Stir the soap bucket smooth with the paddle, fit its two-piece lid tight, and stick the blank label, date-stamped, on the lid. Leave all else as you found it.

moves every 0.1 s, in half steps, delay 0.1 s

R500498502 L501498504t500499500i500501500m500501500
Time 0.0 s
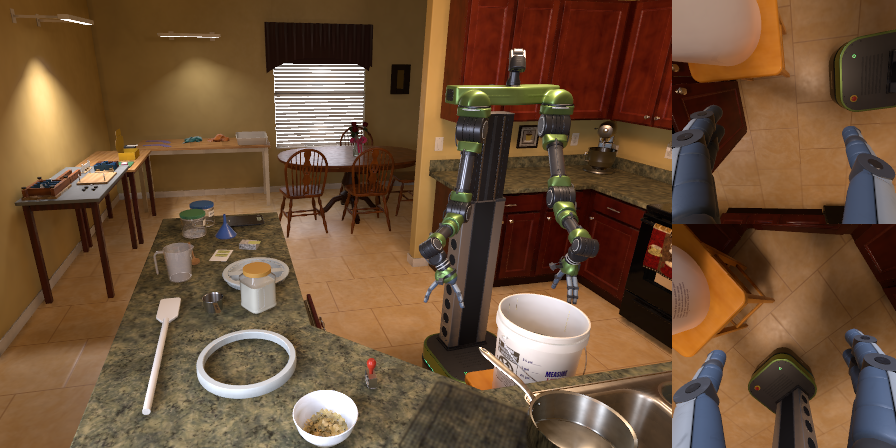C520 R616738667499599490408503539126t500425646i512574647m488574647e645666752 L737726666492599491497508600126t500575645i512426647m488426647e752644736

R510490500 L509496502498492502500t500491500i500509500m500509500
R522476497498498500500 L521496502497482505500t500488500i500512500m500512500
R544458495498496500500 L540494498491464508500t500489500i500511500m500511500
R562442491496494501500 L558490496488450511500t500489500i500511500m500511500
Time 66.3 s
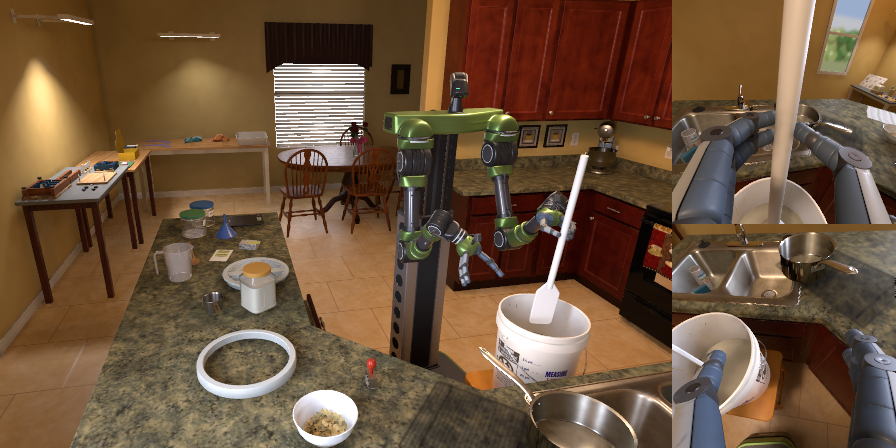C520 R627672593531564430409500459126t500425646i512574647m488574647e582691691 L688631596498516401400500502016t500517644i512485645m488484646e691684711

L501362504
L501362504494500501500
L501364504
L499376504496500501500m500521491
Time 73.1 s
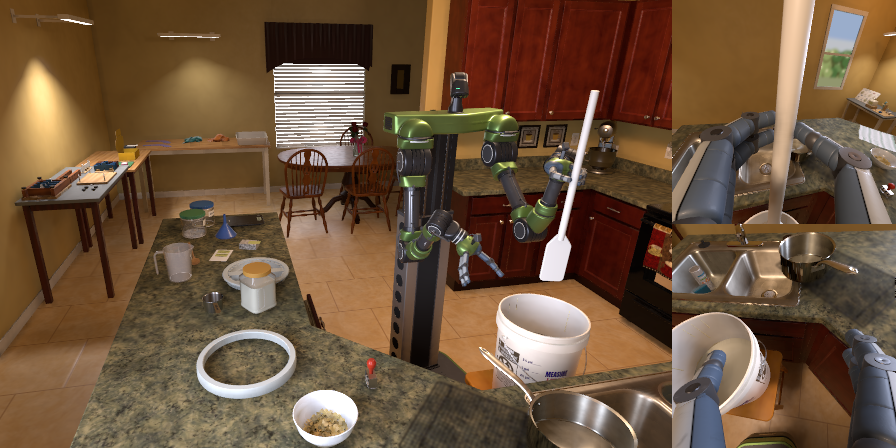C520 R627672594531564430409500459126t500425646i512574647m488574647e582691691 L689587596499510401400500502016t500517644i512485646m488485646e699662681

hold
hold
hold
hold
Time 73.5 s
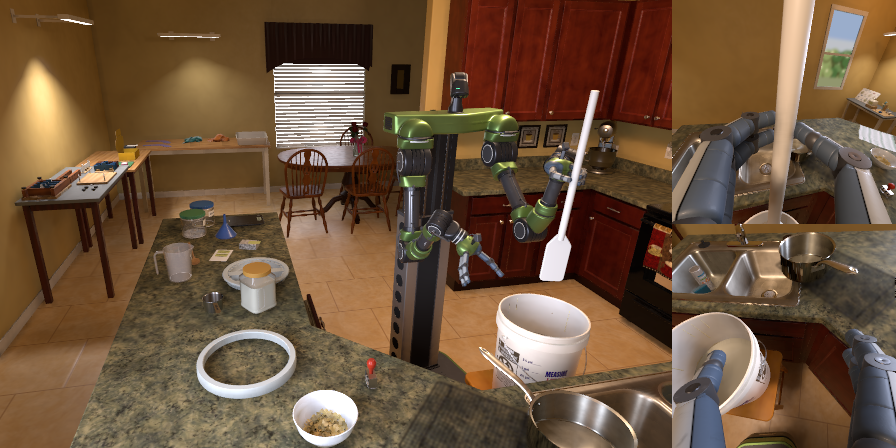C520 R627672594531564430409500459126t500425646i512574647m488574647e582691691 L689587596499510401400500502016t500517644i512485646m488485646e699662681

hold
hold
hold
hold
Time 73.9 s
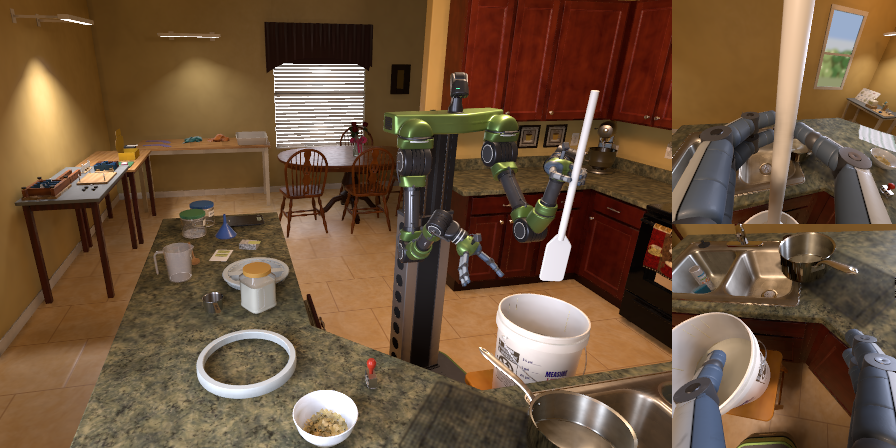C520 R627672594531564430409500459126t500425646i512574647m488574647e582691691 L689587596499510401400500502016t500517644i512485646m488485646e699662681

L516498519
L534498534
L546498546
L548498545
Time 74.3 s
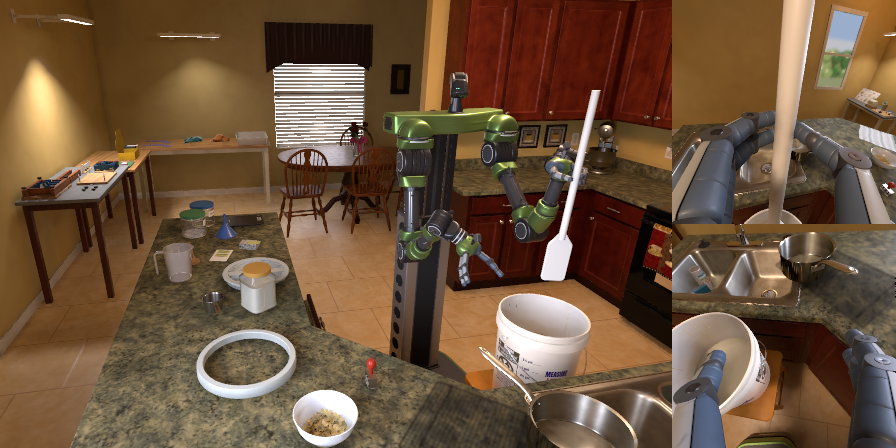C520 R627672593531564430409500459126t500425646i512574647m488574647e582691691 L691587598499510401400500502016t500517644i512485646m488485646e700662682

L534498534
hold
hold
hold
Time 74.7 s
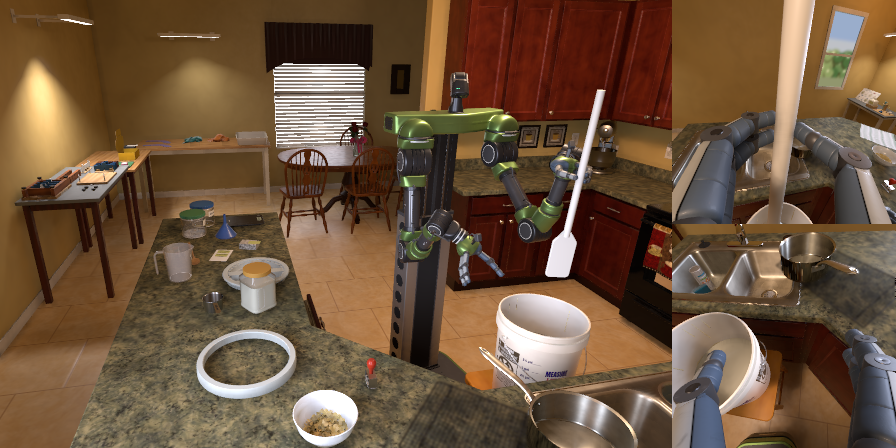C520 R627672594531564430409500459126t500425646i512574647m488574647e582691691 L697587603498510401400500502016t500517644i512485646m488485646e705663684

L498498502
hold
hold
B500499498
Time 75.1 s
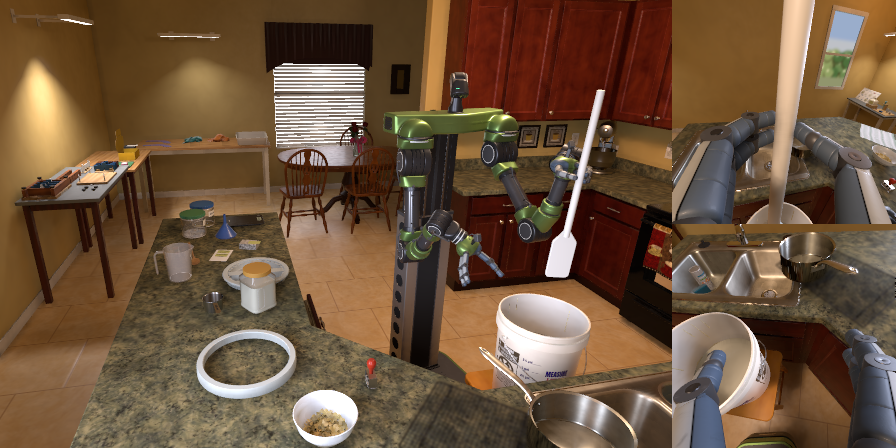C520 R627672593531564430409500459126t500425646i512574647m488574647e582691691 L697587603498510401400500502016t500517644i512485646m488485646e705663684

B501498493
B502495486
B504492477
B505489469
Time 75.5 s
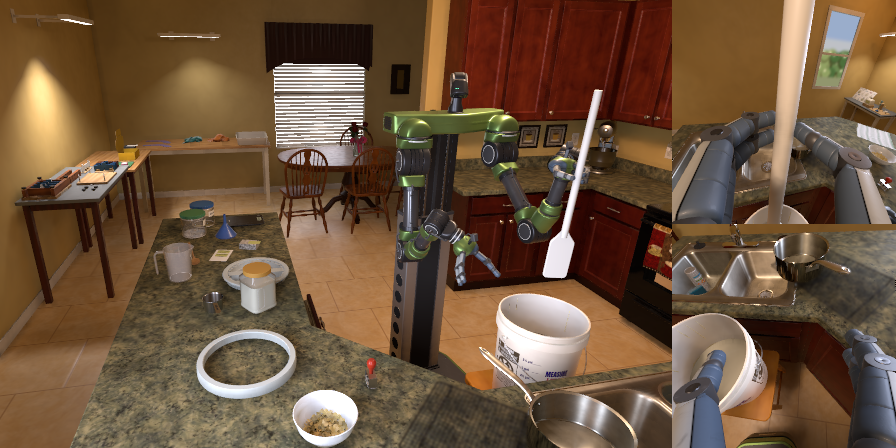C520 R622672593529564429408499462126t500425646i512574647m488574647e580691691 L693587600496510401400500504016t500517644i512485646m488484646e703663682

B506487461
B506484455
B507482448
B508480442
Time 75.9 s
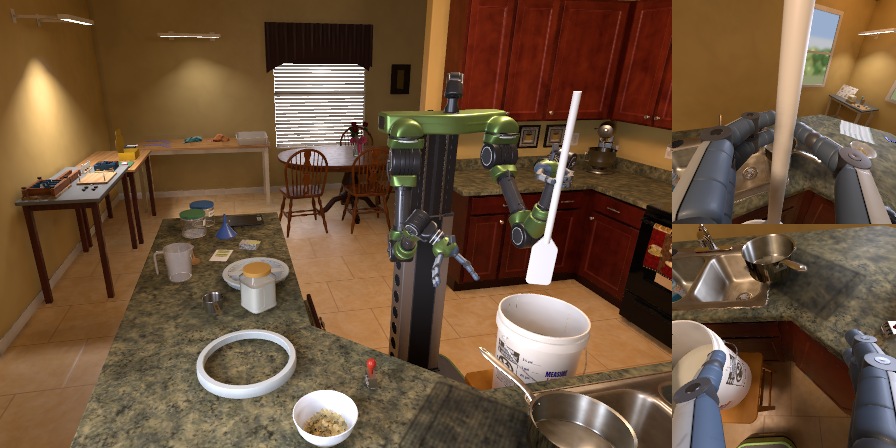C520 R600672589520565426404500473126t500425646i512574647m488574647e571691692 L670587588484510402401500516016t500517644i512485646m488485646e692663669

B508478436
B509476431
B509475426
B510473422
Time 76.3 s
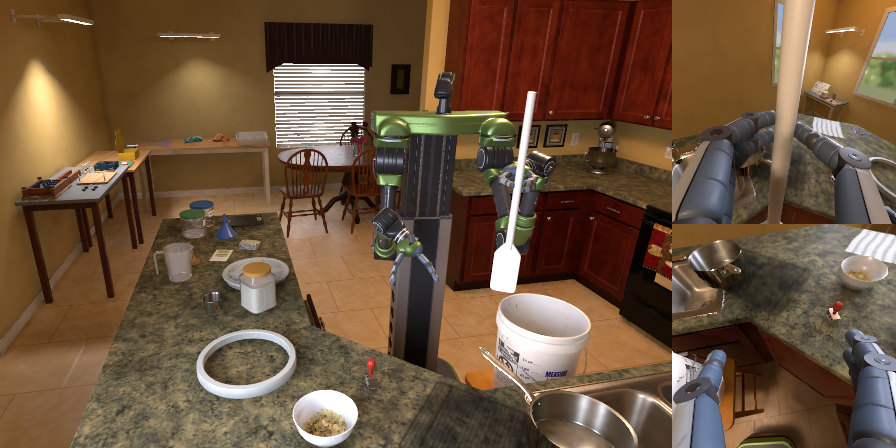C520 R563672589506564424400500492126t500425646i512574647m488574647e555691696 L632587575465510407406500535016t500517644i512485646m488484646e670663651

B510472419
B511471417
B511471415
B511470414
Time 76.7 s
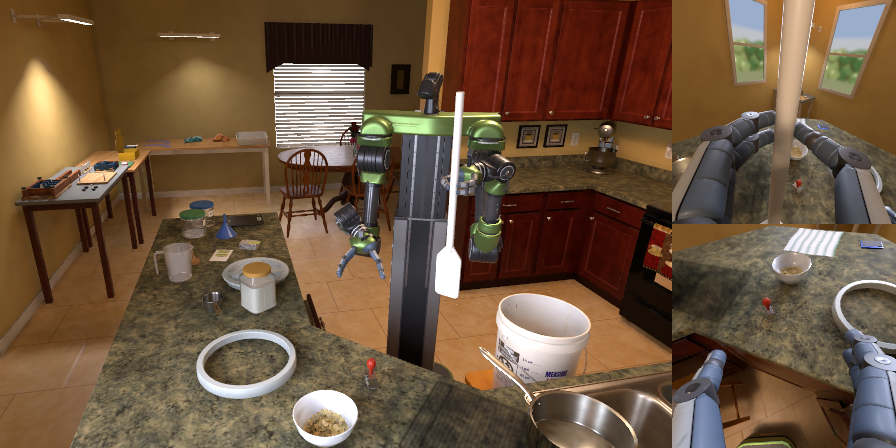C520 R519672599488565425401500516126t500425646i512574647m488574647e537691704 L582587569444510418417500556016t500517644i512485646m488485646e638663634

B511470413
B510470414
B510471416
B510471418
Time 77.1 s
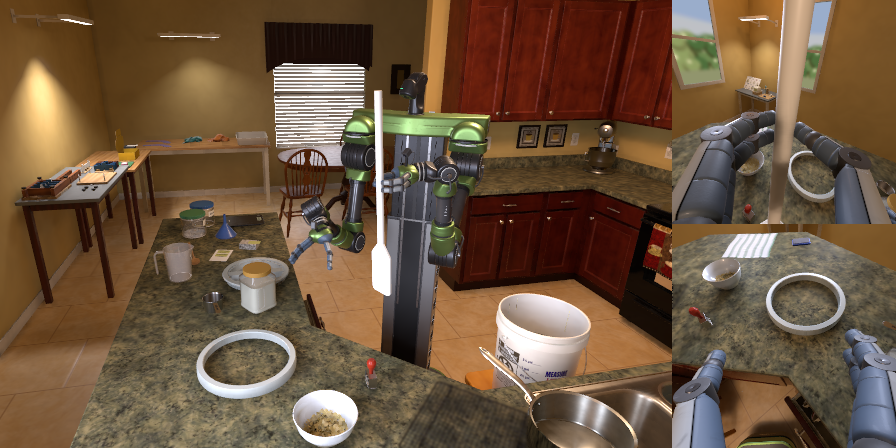C520 R475672621469565430408500540126t500425646i512574647m488574647e520691718 L529587576425510434434500575016t500517644i512485646m488485646e600663625

B511473421
B510474424
B509476428
B508477433
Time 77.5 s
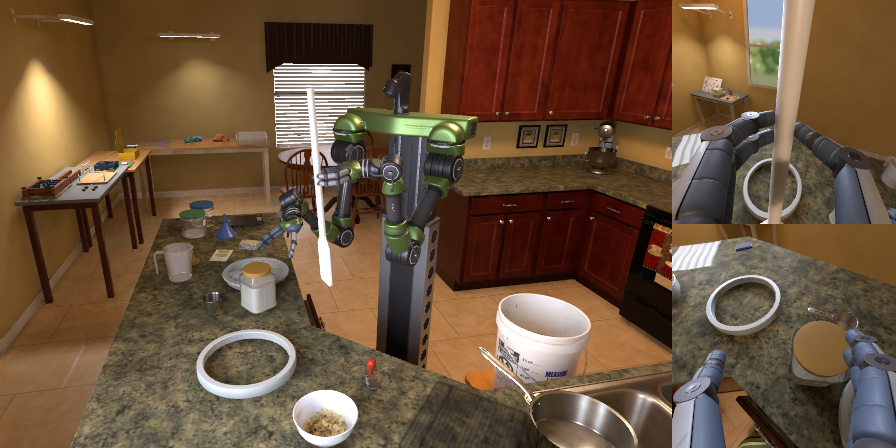C520 R442672650454565439420500560126t500425646i512574647m488574647e507691735 L484587593412510453453500588016t500517644i512485646m488484646e564663625

B508479439
L507496503 B508481445
B507483451
B506486458
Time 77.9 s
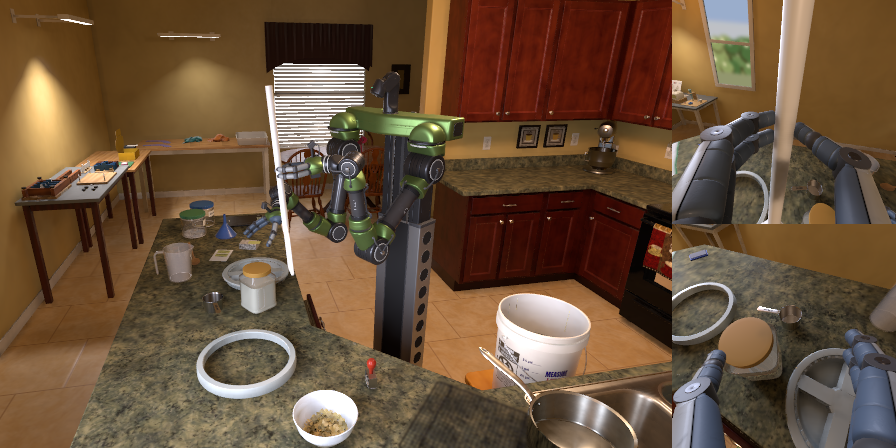C520 R420672680443564449433500574126t500425646i512574647m488574647e500691752 L451587616405510471471500596016t500517644i512485646m488485646e531663633

B505488466
B504491474
B503494481
B501497489
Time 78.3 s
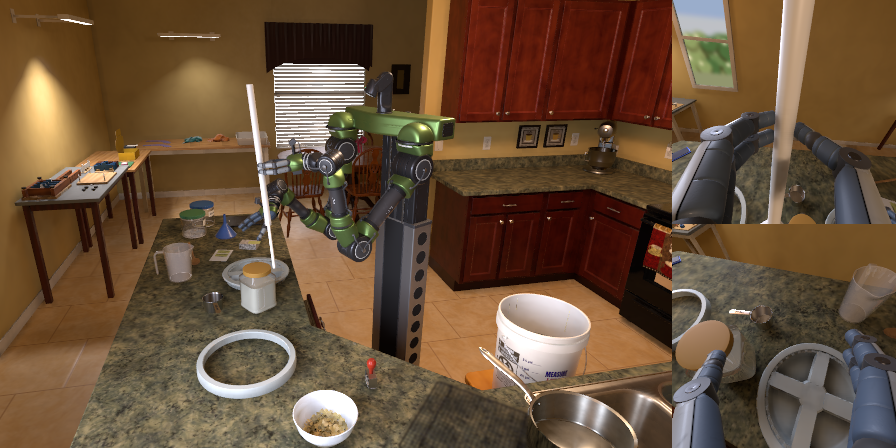C520 R413672693439564454439500580126t500425646i512574647m488574647e498691759 L437587628403510479479500598016t500517644i512485646m488485646e519663637

B500499495
B500501494
B501503487
B501505479
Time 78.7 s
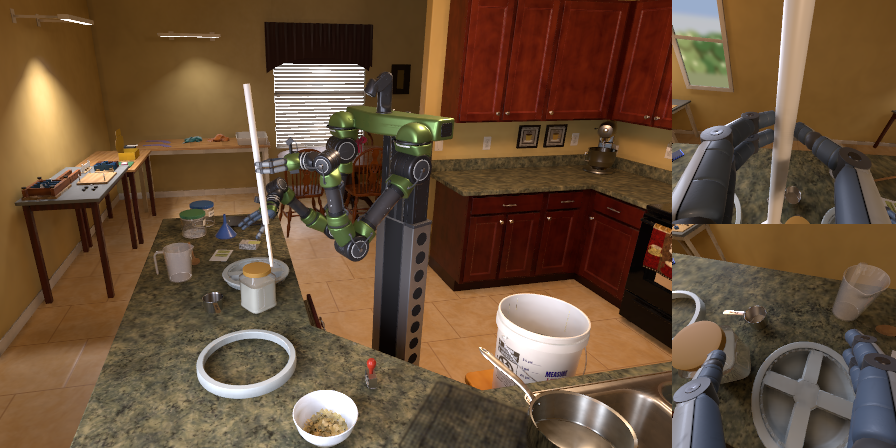C520 R412672696438564455441500581126t500425646i512574647m488574647e498691760 L436587629402510481480500598016t500517644i512485646m488485646e518663638

B500507471
B500510463
B501512456
B502513449
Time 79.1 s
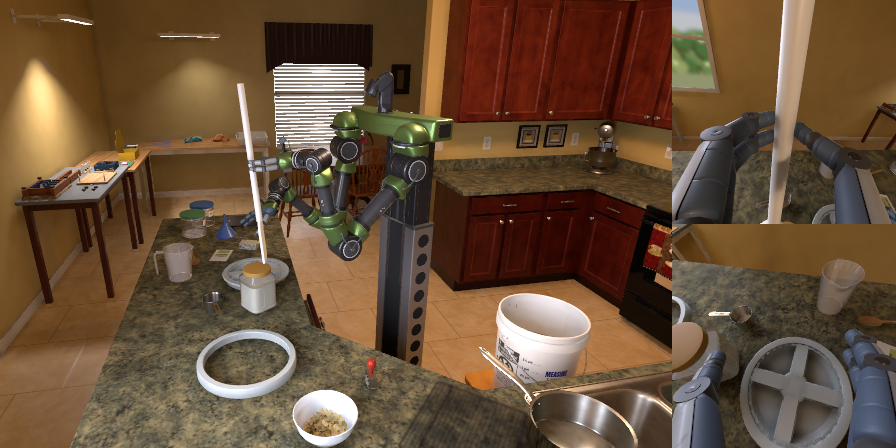C520 R411672706434565461449500586126t500425646i512574647m488574647e502691762 L429587638401510490490500599016t500517644i512485646m488485646e512663639

B502514443
B501515437
B501517432
B502518427
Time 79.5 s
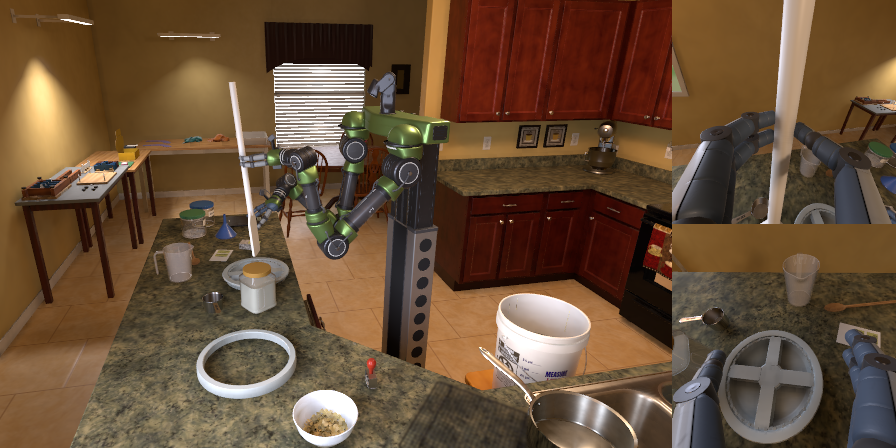C520 R412672726429565473464500593126t500425646i512574647m488574647e511691766 L417587656401510507507500600016t500517644i512485646m488484646e500663643

B503519423
B503520419
B502521417
B502521415
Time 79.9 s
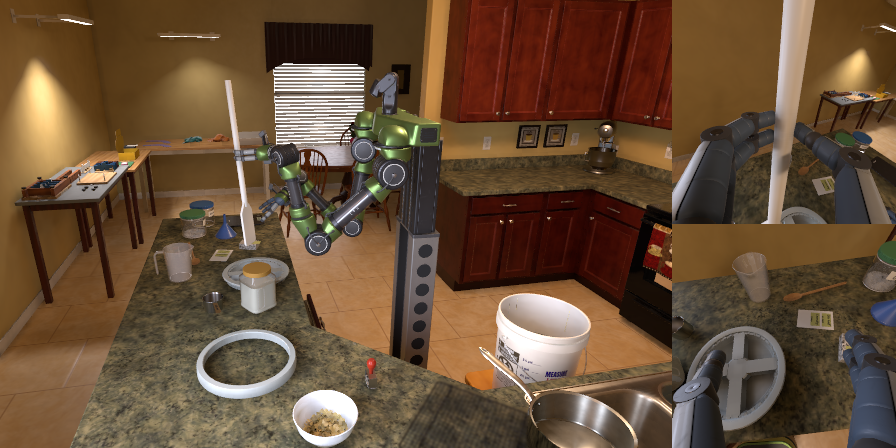C520 R418672753424564490486500599126t500425646i512574647m488574647e523691768 L408587683405510529530500596016t500517644i512485646m488485646e485663650

B503521414
B503522414
B503522415
B502521416
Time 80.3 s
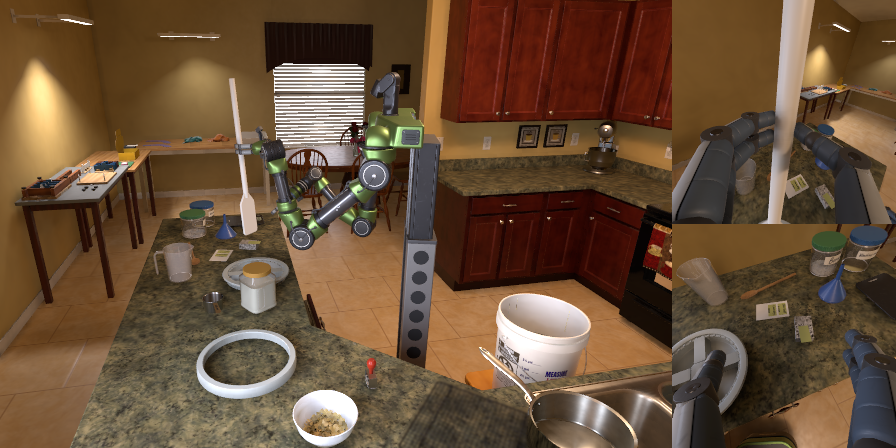C520 R432672778424564509512500599126t500425646i512574647m488574647e537691767 L404587714415510552552500585016t500517644i512485646m488485646e471663663

B502520417
B502520420
B503519424
B502518428
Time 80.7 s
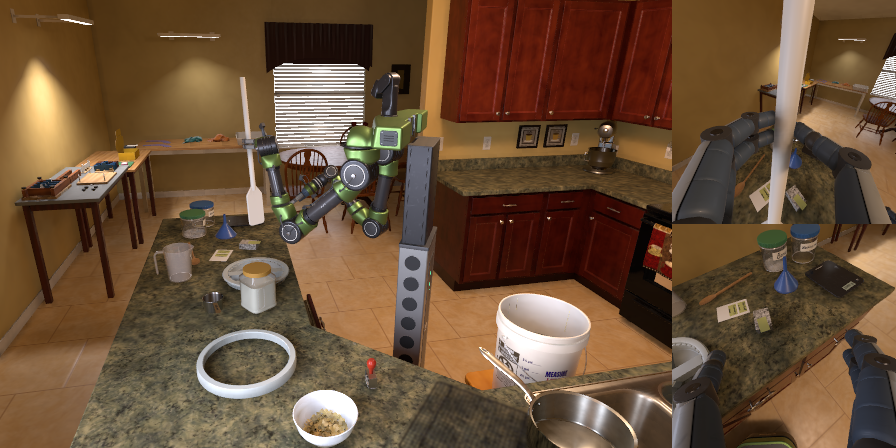C520 R451672799428564527535500594126t500425646i512574647m488574647e551691763 L409587743430510571571500570016t500517644i512485646m488485646e462663678

B502517432
B501515438
B502514444
B501512451
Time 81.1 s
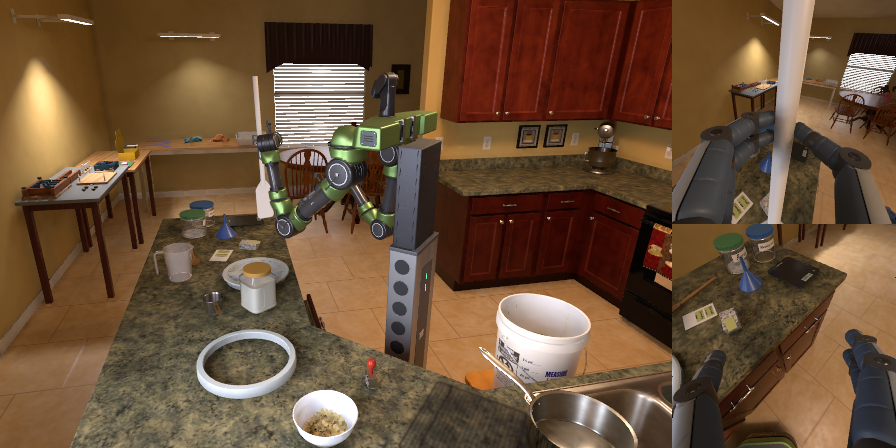C520 R469672812435564540552500585126t500425646i512574647m488574647e560691758 L417587765445510583583500555016t500517644i512485646m488485646e456663692

B501511457
B500509465
B501507472
B501505480
